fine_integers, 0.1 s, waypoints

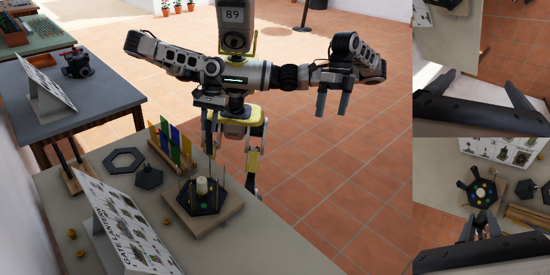R 385 -48 315, 29 -3 -96, -17 -98 -2, 25. L 347 340 403, 39 0 -92, -65 71 -28, 110. Base. Camera 1136 116 873, -77 -18 -62, -21 98 -1
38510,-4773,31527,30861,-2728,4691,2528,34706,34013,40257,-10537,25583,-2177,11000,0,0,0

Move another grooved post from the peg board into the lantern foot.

38473,-4936,27128,30920,-2766,4732,6,34714,34008,40258,-10480,25573,-2110,11000,-16,2,-2
